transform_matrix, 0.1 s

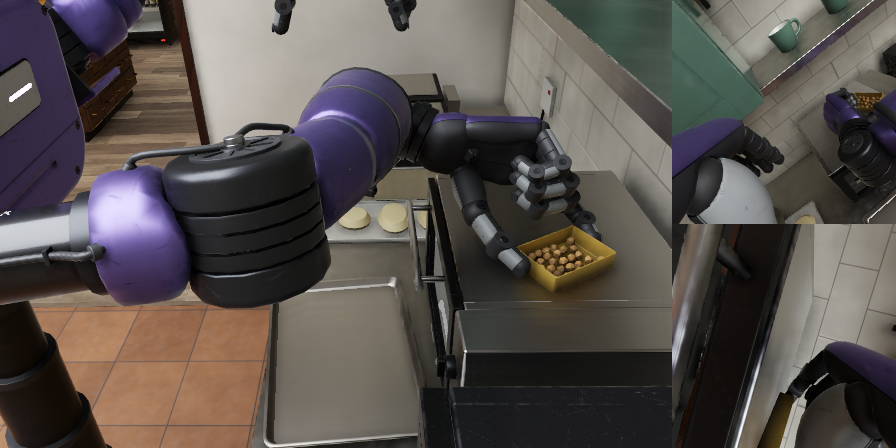R 894 -7 283, 44 -79 -42, 87 49 0, 70, tips 26 15 218, 27 147 219, 11 76 125, -17 70 111, -37 69 100. L 593 300 532, 0 1 -100, -100 0 0, 168, tips 26 19 216, 37 -182 218, 7 -183 219, -22 -184 213, -49 -181 180. Camera 638 -681 774, -6 83 -55, 100 4 -5
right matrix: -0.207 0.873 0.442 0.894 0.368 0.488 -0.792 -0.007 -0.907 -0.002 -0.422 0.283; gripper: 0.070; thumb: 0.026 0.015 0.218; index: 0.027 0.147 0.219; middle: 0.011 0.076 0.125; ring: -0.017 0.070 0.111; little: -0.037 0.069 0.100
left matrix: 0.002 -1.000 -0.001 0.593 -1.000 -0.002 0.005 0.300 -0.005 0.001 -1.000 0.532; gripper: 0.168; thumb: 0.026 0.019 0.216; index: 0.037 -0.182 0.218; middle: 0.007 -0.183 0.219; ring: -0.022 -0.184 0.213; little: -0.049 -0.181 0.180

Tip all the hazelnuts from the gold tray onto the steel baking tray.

right matrix: -0.207 0.873 0.442 0.894 0.368 0.488 -0.792 -0.007 -0.907 -0.002 -0.422 0.290; gripper: 0.055; thumb: 0.027 0.025 0.218; index: 0.027 0.137 0.219; middle: 0.011 0.076 0.119; ring: -0.017 0.071 0.106; little: -0.036 0.070 0.096
left matrix: 0.002 -1.000 0.000 0.593 -1.000 -0.002 0.005 0.300 -0.005 0.000 -1.000 0.532
